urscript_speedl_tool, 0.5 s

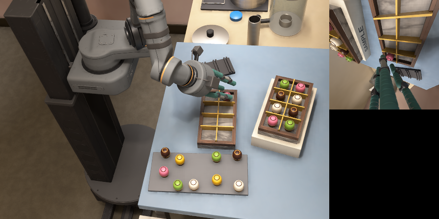R 79 1016 829, 58 75 33, -65 66 -37, 37. Base. Camera 1947, -10 80 60, 99 12 0

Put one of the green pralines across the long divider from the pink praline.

speedl(in_tool([0.134, 0.090, -0.102, -0.01, 0.40, 0.45]), a=5)
rq_move(181)
set_base([0.000, 0.000, 0.000])
